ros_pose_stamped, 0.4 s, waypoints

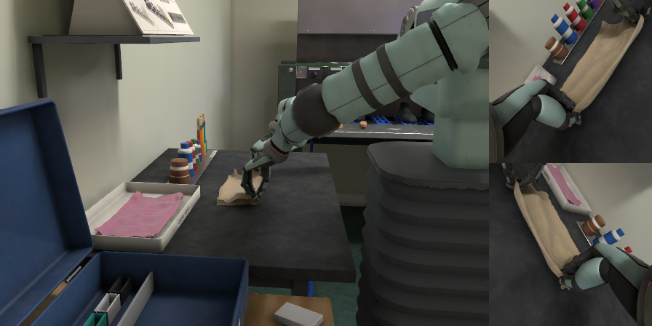R 420 -371 27, 1 0 -100, 92 38 1, 0, tips 14 33 105, 20 43 106, 3 41 104. L 417 -164 26, -1 1 -100, -97 24 1, 0, tips 13 -34 104, 16 -46 105, 4 -45 104. Base. Camera 311 948 413, 12 -96 -26, -99 -12 0
right_pose: {position: {x: 0.4205, y: -0.3708, z: 0.0271}, orientation: {x: 0.556, y: 0.831, z: 0.002, w: 0.002}}
right_gripper: {position: 0.0000}
right_thumb: {thumb_x: 0.0144, thumb_y: 0.0328, thumb_z: 0.1047}
right_index: {index_x: 0.0203, index_y: 0.0428, index_z: 0.1057}
right_middle: {middle_x: 0.0035, middle_y: 0.0415, middle_z: 0.1037}
left_pose: {position: {x: 0.4168, y: -0.1636, z: 0.0264}, orientation: {x: 0.615, y: -0.788, z: -0.004, w: 0.000}}
left_gripper: {position: 0.0000}
left_thumb: {thumb_x: 0.0134, thumb_y: -0.0337, thumb_z: 0.1036}
left_index: {index_x: 0.0165, index_y: -0.0462, index_z: 0.1049}
left_middle: {middle_x: 0.0039, middle_y: -0.0451, middle_z: 0.1044}
base: {forward: 0.0000, left: 0.0000, turn_left: 0.000}

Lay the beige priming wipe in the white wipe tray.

right_pose: {position: {x: 0.4396, y: -0.3706, z: 0.0554}, orientation: {x: 0.556, y: 0.831, z: 0.002, w: 0.002}}
right_thumb: {thumb_x: 0.0151, thumb_y: 0.0525, thumb_z: 0.0962}
right_index: {index_x: 0.0161, index_y: 0.0298, index_z: 0.0997}
right_middle: {middle_x: 0.0038, middle_y: 0.0381, middle_z: 0.1018}
left_pose: {position: {x: 0.4357, y: -0.1635, z: 0.0552}, orientation: {x: 0.615, y: -0.789, z: -0.004, w: -0.001}}
left_thumb: {thumb_x: 0.0151, thumb_y: -0.0503, thumb_z: 0.0962}
left_index: {index_x: 0.0166, index_y: -0.0342, index_z: 0.0993}
left_middle: {middle_x: 0.0035, middle_y: -0.0402, middle_z: 0.1018}
base: {forward: 0.0001, left: 0.0002, turn_left: 0.000}
